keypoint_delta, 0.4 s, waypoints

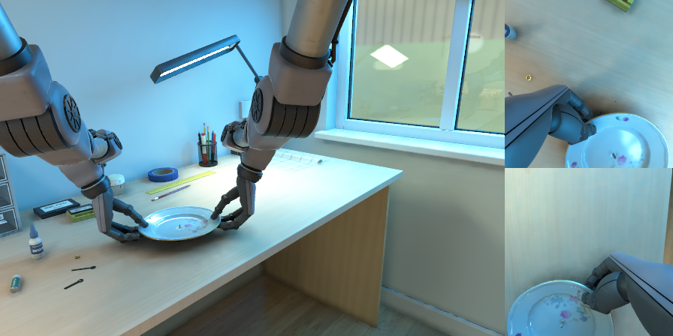R -102 391 869, -86 50 -13, 49 86 12, 0, tips 15 44 123, 21 58 126, 5 59 124, -12 59 121, -30 55 110. L -283 391 829, 83 49 26, 49 -87 10, 0, tips 16 -45 123, 21 -59 125, 5 -59 124, -12 -57 121, -30 -56 110. Base. Camera 430, -1 29 96, 100 2 0

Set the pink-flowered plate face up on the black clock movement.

R525495503498496501502504503t500498500i500501500m500502500r500502500l500502500 L477497494502495501497503500t500502500i500498500m500498500r500498500l500498500 B500500500
